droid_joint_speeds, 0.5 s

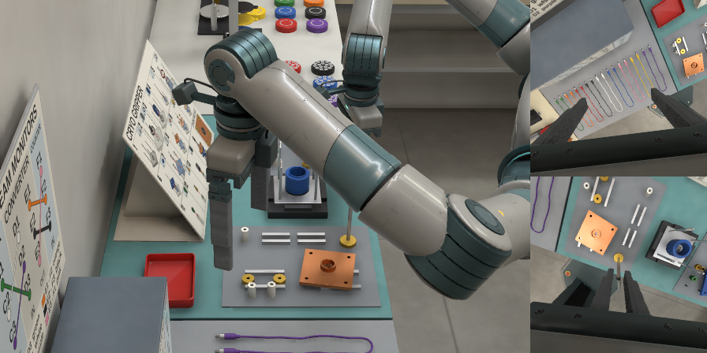R joints 124 11 -108 120 -64 66 65, 419 29 971, 0 0 -100, 55 -83 0, 21. L joints 162 64 -134 87 -65 116 -163, 452 560 1212, 0 0 -100, 0 -100 0, 128. Torso joints 609. Base. Camera 105 1450 1979, 27 -77 -58, -94 -34 1

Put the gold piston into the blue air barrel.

[-0.16, -0.07, -0.17, 0.05, -0.27, -0.16, 0.15, 0.84, 0.00, 0.00, 0.00, 0.00, 0.00, 0.00, 0.00, 0.00, 0.000, 0.000, 0.000, 0.000]
